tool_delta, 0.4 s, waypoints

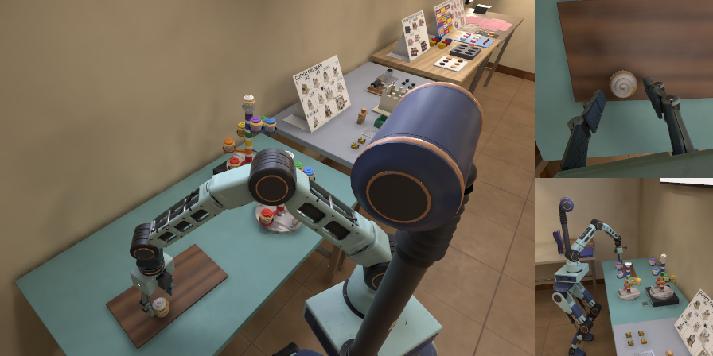R -278 913 518, -7 100 5, 52 0 85, 66. Base. Camera 996, 3 64 76, 100 -4 0

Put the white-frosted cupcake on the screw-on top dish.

R501500534500500500500 B500500500
